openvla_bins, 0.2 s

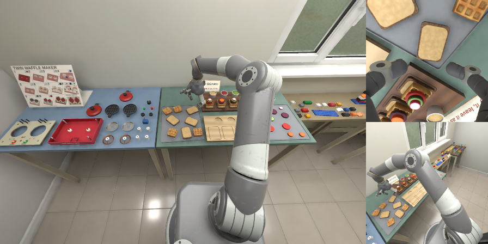R 83 -141 960, -1 60 80, -58 -66 48, 57, tips 0 -41 164, 30 125 157, 0 39 167, -30 125 157. Base. Camera 778, 0 -61 -79

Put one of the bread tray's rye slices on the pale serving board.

121 138 148 127 139 142 95 128 128 128 128 128 128 128 128 128 128 128 128 128 128 128
